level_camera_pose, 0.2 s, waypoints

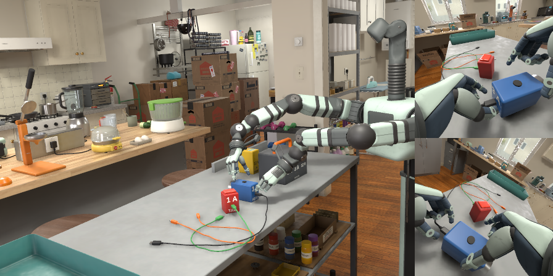R 101 478 1534, 27 94 -22, -66 1 -76, 59, tips 13 -10 103, 13 87 104, 5 37 65, -9 35 61. L 168 516 1487, -51 75 42, 58 -6 81, 21, tips 13 -16 104, 13 -63 105, 6 -37 62, -8 -34 55. Base. Camera 573, -1 20 98, 100 7 0
R525620634527594478434501424059t500500500i500500500m500500500r500500500 L542629622449575542558494581021t500500500i500500500m500500500r500500500 B500500500

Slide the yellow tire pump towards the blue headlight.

R525615639526594478433501425058t500501501m500499498r500499495 L545624619449575542557493582022t500500501i500499500 B499499500
